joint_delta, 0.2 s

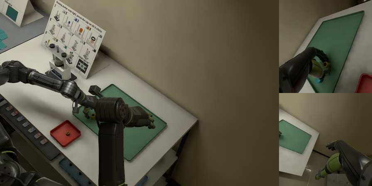R joints 102 64 -50 107 -95 110 -141, 418 -326 1227, 0 0 -100, 100 0 0, 96, tips 15 -12 123, 21 106 124, 4 106 125, -13 107 122, -28 104 102. L joints 57 30 -72 98 39 -64 41, 521 46 827, -1 0 -100, -89 45 1, 31, tips 15 -24 125, 24 -70 126, 6 -70 125, -10 -40 66, -21 -39 60. Torso joints 405. Base. Camera 9 -709 2017, 50 46 -74, 75 -65 11

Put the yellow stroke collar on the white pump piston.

L500500500500500500500490t500494500i500506500m500505500r500500500l500500500 B500500500
